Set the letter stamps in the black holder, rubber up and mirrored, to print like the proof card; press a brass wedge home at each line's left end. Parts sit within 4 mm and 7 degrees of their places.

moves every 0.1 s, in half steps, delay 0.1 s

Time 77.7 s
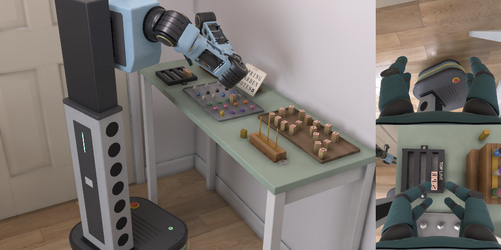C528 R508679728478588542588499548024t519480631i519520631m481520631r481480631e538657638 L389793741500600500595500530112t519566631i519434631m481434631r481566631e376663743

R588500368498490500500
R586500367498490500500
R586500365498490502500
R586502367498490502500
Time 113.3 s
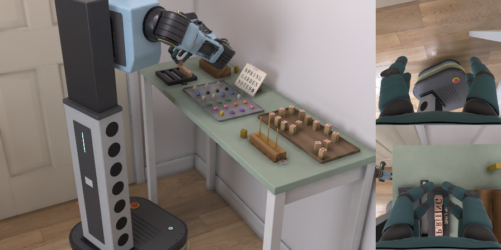C528 R489686757480588543590499543013t519485631i519514631m481515632r481485631e530650663 L389793741500600500595500530112t519566631i519434631m481434631r481566631e376663743

R498516500502498502500r500509496
R500516498
R501514494
R504512491
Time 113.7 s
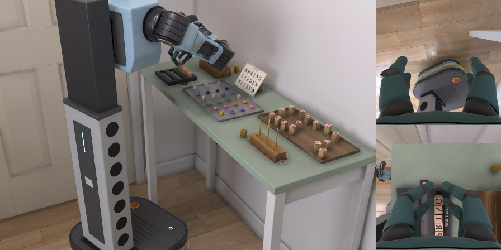C528 R489689757478588543590500544013t519485631i519514631m481515631r481485631e529651663 L389793741500600500595500530112t519566631i519434631m481434631r481566631e376663743

R504508489
R504506489r500509497
R504506491
R501506494
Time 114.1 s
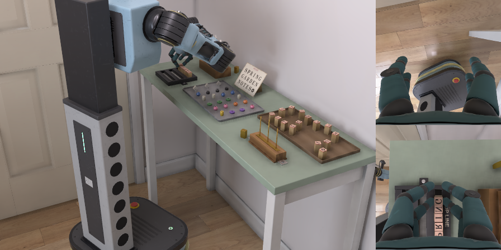C528 R490691756478587544590500544013t519485631i519514631m481515631r481485631e530652661 L389793741500600500595500530112t519566631i519434631m481434631r481566631e376663743

Rm500491497
hold
R501500496
Rm500490497
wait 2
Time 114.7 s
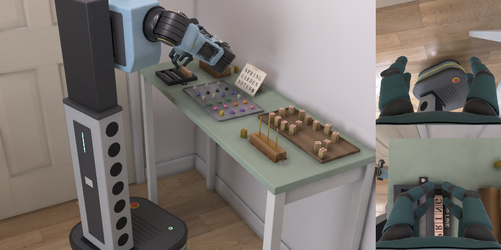C528 R490692756478587544590500544013t519485631i519514631m481515631r481485631e530652661 L389793741500600500595500530112t519566631i519434631m481434631r481566631e376663743

Rt500495500i500506500m500496497r500504497
Rm500497497r500503498
Rm500498497r500502498
Rt500498500m500499498r500501498
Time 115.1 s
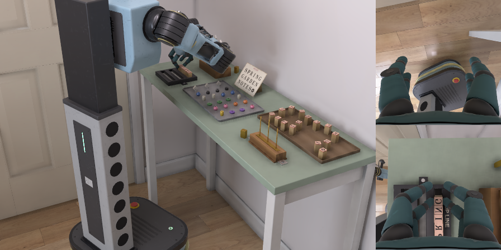C528 R490692756478587544590500544021t519481631i519518631m481515630r481484630e530652661 L389793741500600500595500530112t519566631i519434631m481434631r481566631e376663743

R500494498m500499499r500501499
R501476496m500500499r500500499
R504452493m500501500
R525436469500506500500m500501501r500499500
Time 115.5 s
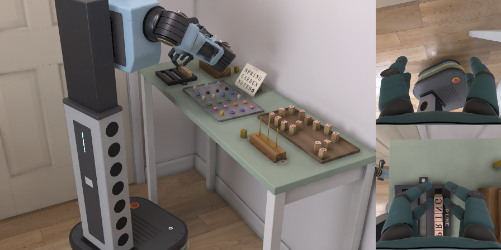C528 R490690756478587544590500544024t519480631i519520631m481516629r481484629e530652661 L389793741500600500595500530112t519566631i519434631m481434631r481566631e376663743

R551434442500512500500m500502501r500498501
R581450409498518500500m500502501r500497501
R600470389498522500500m500503501r500497501e566496392
R609488376498524500500r500498501e565494371
